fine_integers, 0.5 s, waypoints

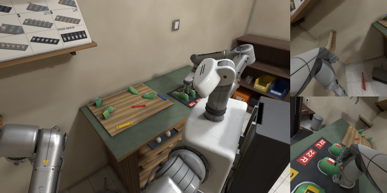R 339 -627 39, 0 -1 -100, 36 93 -1, 29, tips 15 27 134, 26 72 135, 7 74 135, -12 46 60. L 520 428 250, 0 0 -100, -100 0 0, 104, tips 9 10 133, 25 -112 135, 7 -113 135, -11 -113 131. Base. Camera -2 511 761, 46 -69 -56, -84 -54 -3
33950,-62697,3901,5712,30881,-100,2930,1478,2733,13374,2586,7217,13533,650,7351,13457,-1158,4635,5997,52037,42821,25010,22202,-22203,-18,10370,877,991,13309,2489,-11246,13484,650,-11256,13531,-1137,-11328,13127,0,0,0

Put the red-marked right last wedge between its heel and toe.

33991,-62739,4767,5720,30869,-109,3342,1439,2462,13354,2590,7434,13527,661,7562,13442,-1160,4638,5990,52053,42825,24999,22195,-22194,-7,10370,877,990,13309,2490,-11246,13484,651,-11256,13531,-1138,-11328,13128,2,7,1
